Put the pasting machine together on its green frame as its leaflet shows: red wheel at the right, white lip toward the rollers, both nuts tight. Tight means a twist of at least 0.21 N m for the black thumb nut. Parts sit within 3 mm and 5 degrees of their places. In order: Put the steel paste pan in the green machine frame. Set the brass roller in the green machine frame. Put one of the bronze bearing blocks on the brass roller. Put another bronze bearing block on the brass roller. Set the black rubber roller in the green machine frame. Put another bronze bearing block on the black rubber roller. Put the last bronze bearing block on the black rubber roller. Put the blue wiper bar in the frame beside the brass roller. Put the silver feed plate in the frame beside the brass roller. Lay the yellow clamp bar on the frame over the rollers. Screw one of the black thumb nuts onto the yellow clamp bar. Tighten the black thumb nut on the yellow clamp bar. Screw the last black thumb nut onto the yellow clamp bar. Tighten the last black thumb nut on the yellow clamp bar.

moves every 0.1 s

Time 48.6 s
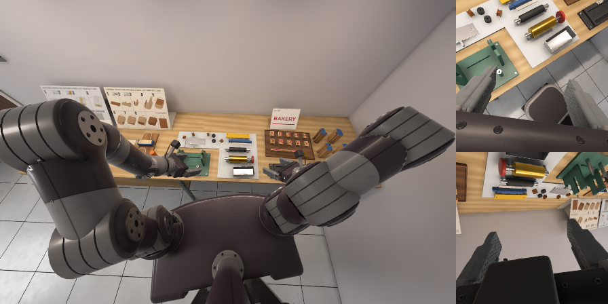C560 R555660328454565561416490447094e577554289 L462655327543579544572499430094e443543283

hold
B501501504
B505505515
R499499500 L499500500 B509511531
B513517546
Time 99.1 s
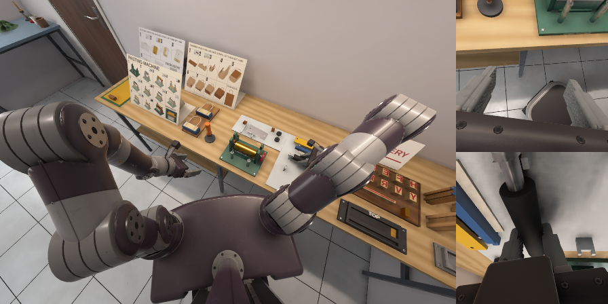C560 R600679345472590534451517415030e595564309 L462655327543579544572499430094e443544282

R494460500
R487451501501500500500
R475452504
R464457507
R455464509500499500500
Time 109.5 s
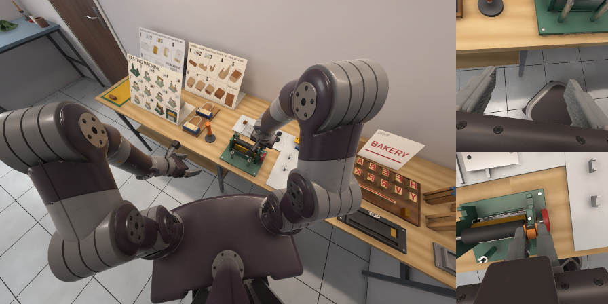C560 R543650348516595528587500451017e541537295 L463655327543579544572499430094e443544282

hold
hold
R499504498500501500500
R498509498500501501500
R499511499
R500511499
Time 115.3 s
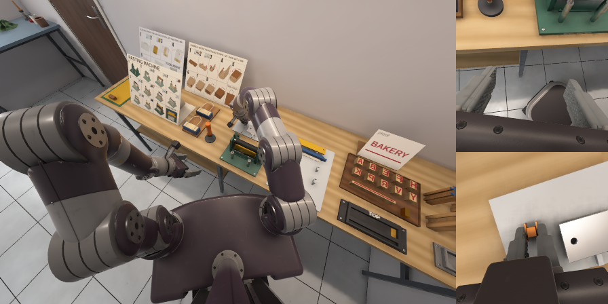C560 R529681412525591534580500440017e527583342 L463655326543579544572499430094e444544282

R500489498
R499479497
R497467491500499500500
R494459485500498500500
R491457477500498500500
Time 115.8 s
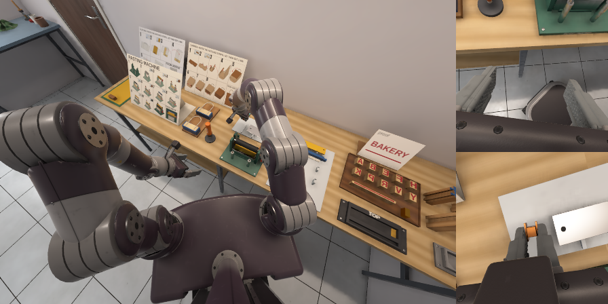C560 R527666407524590535582501442017e527572337 L463655326543579544572499430094e444544282

R488459470499498500500
R486463465499497499500
R485467462499497499500
R483471459499497500500
R482475457499498500500
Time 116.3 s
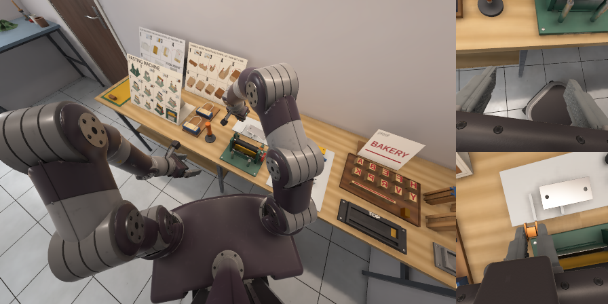C560 R519649389522590537585501447017e526553321 L463655327543579544572499430094e444544282

R482479455499498500500
R482484454499497500500e496477470 Le500500499
R483492457
R485500464499499500500
R490510476499499500500
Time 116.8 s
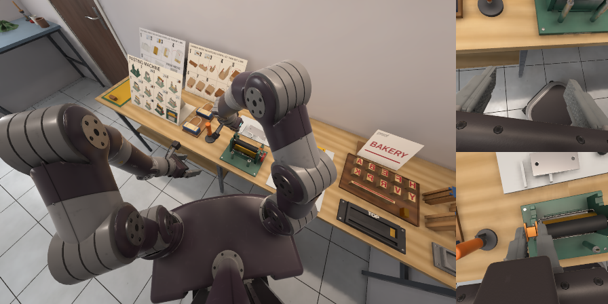C560 R511645369521590537586500450017e524544306 L463656327543579544572499430094e444545282

R495514486
R499510494
hold
R500500499
hold
R500500499
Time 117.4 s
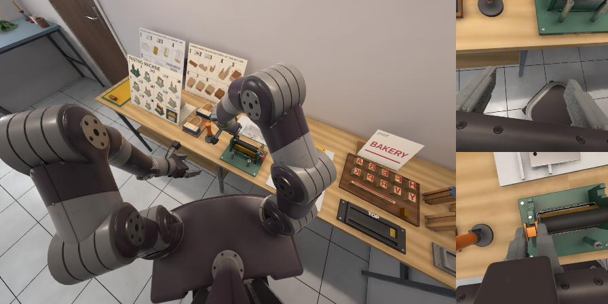C560 R510649366521591537587500450017e522545306 L463656327543579544572499430094e444545282

R501504499
R501509499501499501500
R500511499
R500511499
R500510499
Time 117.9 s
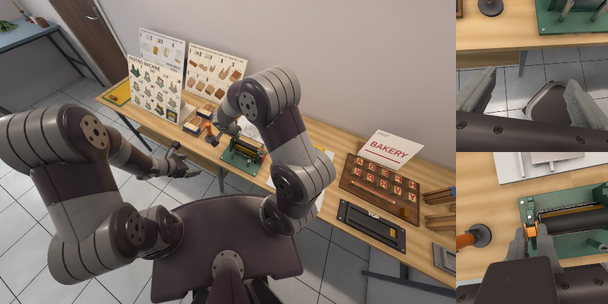C560 R510653366520590538587501451017e521548308 L463656327543579544572499430094e444545282

R501510499
R501510499
R501509499
R500505499
hold
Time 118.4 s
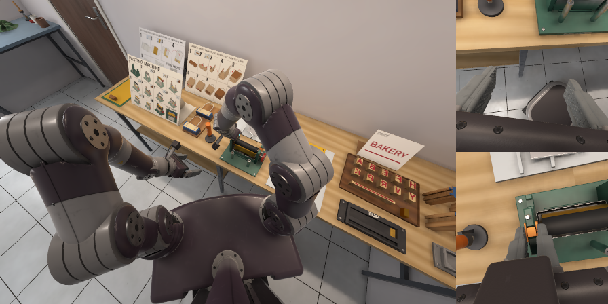C560 R510658366520590538587501451017e520551310 L463656327543579544572499430094e444545282

hold
R501500499500500500510
R501500499500500500505
R500498499
R498489496
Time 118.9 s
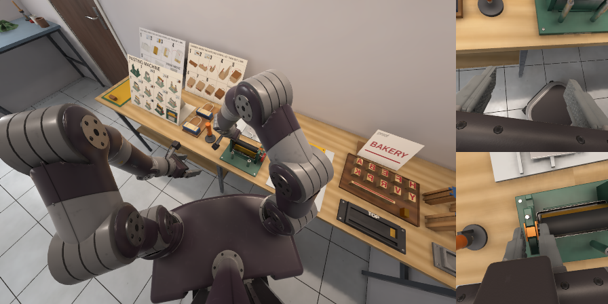C560 R510658366520590538587501451022e520551310 L463656327543579544572499430094e444545282

R497481492
R500476490499498499500
R508476490497496498500
R523480492495493497500
R539486493493489495500
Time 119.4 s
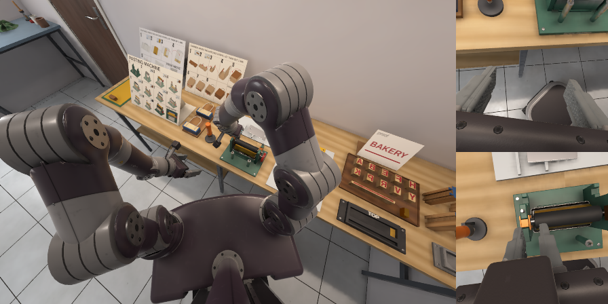C560 R511649363520591537589498455022e525543303 L463656327543579544572499430094e444545282

R549492494491486494500
R553496494489484494500
R555499494489483494500
R555501494489482494500
R555503494488481494500
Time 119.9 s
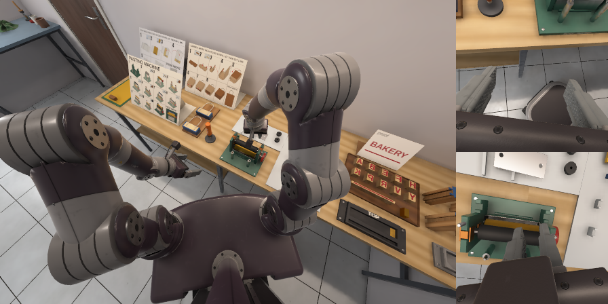C560 R540646360520595526598483486022e538538302 L463656327543579544572499430094e444545282

R555504495487480494500
R555505495487479494500
R555505495487479495500
R555506495487479496500
R555507496487478496500
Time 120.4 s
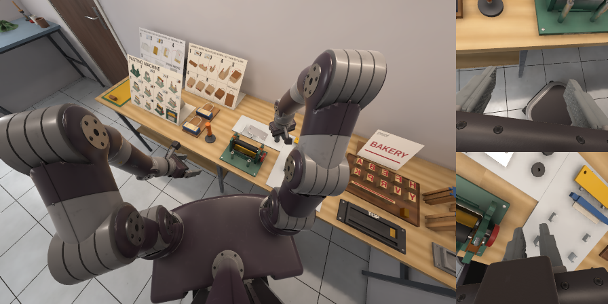C560 R568649358521597511593477528022e550540308 L462656327543579544572499430094e443545282

R554508496488478497500
R554509495488479497500
R554510495488480498500
R553511495488480498500
R553512496489480499500
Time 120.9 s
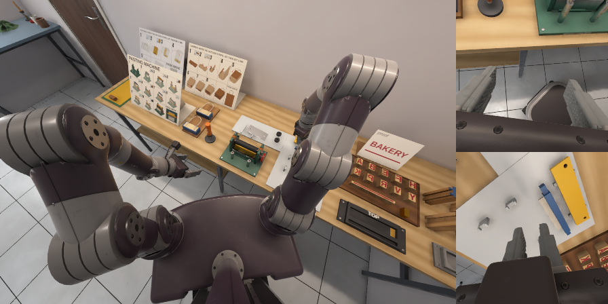C560 R596654356522598498575485565022e565547315 L462656327543579544572499430094e443545282

R553514496489481500500
R551516495490483500500
R546518495491485500500
R535518496493489500500
R522516497496492499500
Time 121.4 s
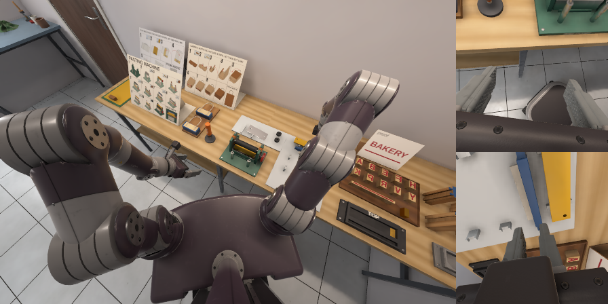C560 R618662354522597488555498584022e579559321 L462656327543579544572499430094e443545282

R510509498
R503503498
R500499498500500500500
hold
hold
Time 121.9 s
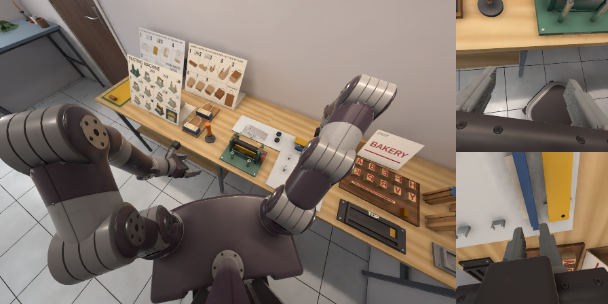C560 R622666354523596486550500586022e581561322 L462656327543579544572499430094e443545282

R497511502500500499510
R494522504
R495527503
R497525501
R500520499
